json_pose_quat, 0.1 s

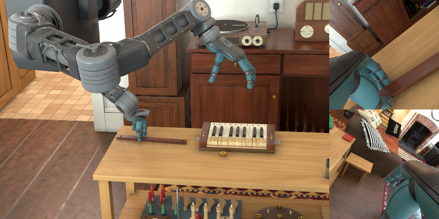R 587 -60 465, 0 0 -100, 100 0 0, 96, tips 15 -12 123, 21 106 124, 4 106 125, -13 107 122. L 94 371 16, 0 -1 -100, 11 -99 1, 18, tips 15 -32 124, 24 -65 125, 6 -65 125, -10 -40 63. Base. Camera 947 -1532 1019, -33 86 -39, 94 35 -4
{"right": {"position": [0.587, -0.060, 0.465], "rotation": [0.000, -0.707, -0.707, 0.000], "gripper": 0.096, "thumb": [0.015, -0.012, 0.123], "index": [0.021, 0.106, 0.124], "middle": [0.004, 0.106, 0.125], "ring": [-0.013, 0.107, 0.122]}, "left": {"position": [0.094, 0.371, 0.016], "rotation": [0.005, 0.998, 0.057, 0.002], "gripper": 0.018, "thumb": [0.015, -0.032, 0.124], "index": [0.024, -0.065, 0.125], "middle": [0.006, -0.065, 0.125], "ring": [-0.010, -0.040, 0.063]}, "base": [0.000, 0.000, 0.000]}

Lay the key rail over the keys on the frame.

{"left": {"position": [0.094, 0.371, 0.022], "gripper": 0.003, "thumb": [0.018, -0.059, 0.113], "index": [0.022, -0.051, 0.120], "middle": [0.005, -0.051, 0.119], "ring": [-0.010, -0.040, 0.061]}}
